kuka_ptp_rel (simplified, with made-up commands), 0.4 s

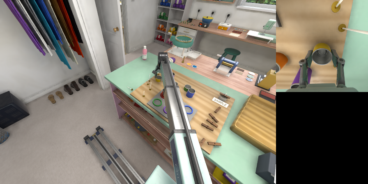R joints -43 93 239 239 0 -93 43, 738 635 42, 0 0 -100, 0 100 0, 55. Torso joints 690. Base. Camera 13 225 724, 49 47 -74, 69 -73 0

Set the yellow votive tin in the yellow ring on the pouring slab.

PTP_REL {A1 0.93, A2 2.41, A3 -17.9, A4 -17.9, A5 -0.01, A6 -2.41, A7 -0.93}
GRIP(49.2)
